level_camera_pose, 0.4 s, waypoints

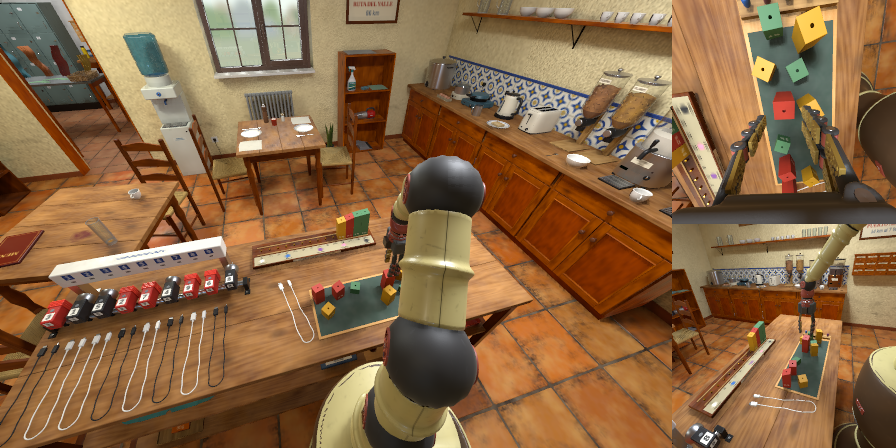R 218 780 589, 0 100 0, 18 0 -98, 58. Base. Camera 947, 0 68 73, 100 0 0
R554695397500600500518500402058 B500500500

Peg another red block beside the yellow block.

R554709397500600500517500401058
